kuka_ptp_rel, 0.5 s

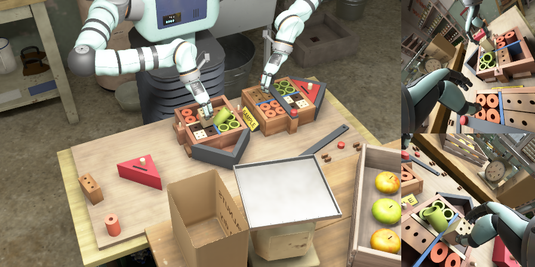R joints 82 52 -75 121 82 -93 121, 453 -66 152, -12 13 -98, 99 1 -12, 32, tips 13 17 104, 20 61 105, 6 61 105. L joints 90 79 -87 122 95 -44 28, 456 161 179, 0 -1 -100, -63 78 0, 39, tips 13 -13 105, 20 -65 105, 5 -65 105. Torso joints 248. Base. Camera 1480 -457 1107, -68 25 -69, 38 93 -4

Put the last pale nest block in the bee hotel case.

R: PTP_REL {A1 -0.89, A2 -2.61, A3 -3.03, A4 0.02, A5 -5.34, A6 -3.39, A7 2.93}
R: GRIP(17.1)
R: SET_thumb({thumb_x -1.9, thumb_y -0.3, thumb_z 0.0})
R: SET_index({index_x 1.5, index_y -0.9, index_z 0.0})
L: PTP_REL {A1 -0.01, A2 -0.13, A3 -0.01, A4 -0.22, A5 0.14, A6 -0.01, A7 -0.16}
L: GRIP(39.1)
